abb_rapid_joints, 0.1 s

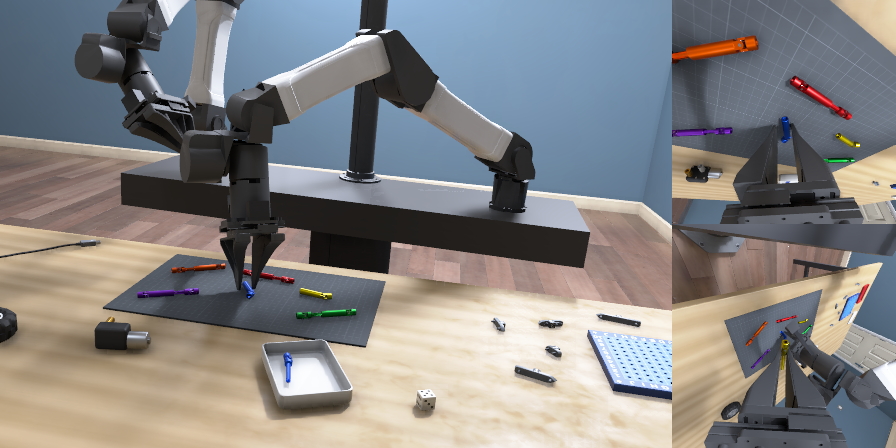R joints -10 -11 134 47 47 0, 276 -222 168, 25 65 -72, 2 74 67, 8. L joints 49 64 52 62 110 84, 409 -74 14, 29 19 -94, -58 81 -1, 20. Camera 1239 240 361, -94 -21 -27, -24 97 7
T_ROB_R: MoveAbsJ [-10.4,-11.0,134.5,46.7,47.1,0.1], vmax, fine, tool0;
T_ROB_R: g_MoveTo 7.6;
T_ROB_L: MoveAbsJ [49.0,63.7,51.8,61.7,110.0,84.2], vmax, fine, tool0;
T_ROB_L: g_MoveTo 19.8;

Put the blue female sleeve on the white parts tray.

T_ROB_R: g_MoveTo 0.0;
T_ROB_L: MoveAbsJ [49.0,63.7,51.8,61.7,110.0,84.1], vmax, fine, tool0;
T_ROB_L: g_MoveTo 13.4;
